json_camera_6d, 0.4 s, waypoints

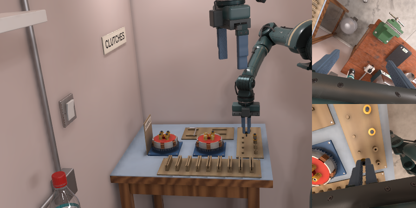R 384 112 1587, 9 95 31, 96 -1 -27, 8. L 175 -105 861, 9 95 31, 18 29 -94, 110. Base. Camera 724, -9 -95 -31
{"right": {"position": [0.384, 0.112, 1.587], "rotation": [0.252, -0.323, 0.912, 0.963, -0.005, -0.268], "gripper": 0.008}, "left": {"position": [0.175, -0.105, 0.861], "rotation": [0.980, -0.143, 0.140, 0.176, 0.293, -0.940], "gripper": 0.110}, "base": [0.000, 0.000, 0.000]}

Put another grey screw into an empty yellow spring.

{"right": {"position": [0.326, 0.090, 1.586], "rotation": [-0.525, -0.222, 0.822, 0.847, -0.238, 0.476], "gripper": 0.000}, "left": {"position": [0.175, -0.105, 0.861], "rotation": [0.980, -0.142, 0.140, 0.177, 0.293, -0.940], "gripper": 0.110}, "base": [0.000, 0.000, 0.000]}
